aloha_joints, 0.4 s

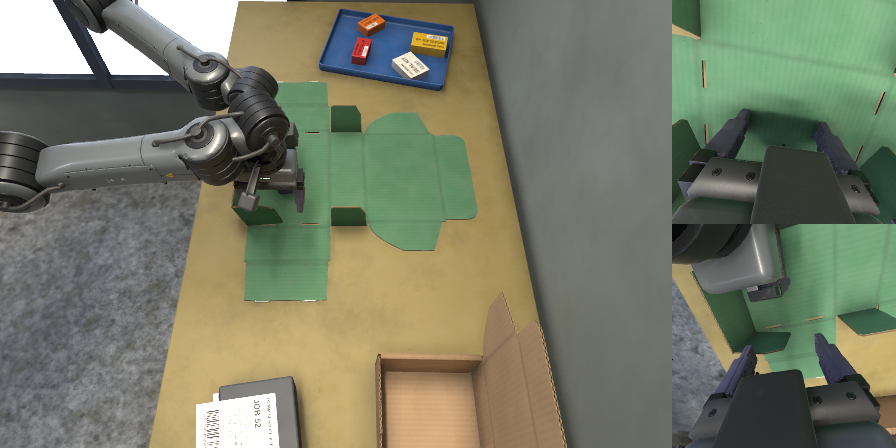R joints 9 -7 -5 91 -29 -103 -56, 469 -132 88, -1 0 -100, 100 0 -1, 84. L joints 12 -6 -37 75 19 -79 19, 477 0 17, 19 0 -98, 1 -100 0, 94. Torso joints 562. Base. Camera 590 -599 800, -1 51 -86, 100 2 0
[0.215, -0.098, -0.645, 1.309, 0.325, -1.383, 0.336, 1.00, 0.157, -0.127, -0.081, 1.588, -0.509, -1.797, -0.976, 0.89, 0.562, 0.000, 0.000, 0.000]

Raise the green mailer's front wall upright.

[0.197, -0.098, -0.634, 1.297, 0.317, -1.362, 0.332, 1.00, 0.181, -0.107, -0.094, 1.539, -0.506, -1.750, -0.965, 0.89, 0.561, 0.000, 0.000, 0.000]
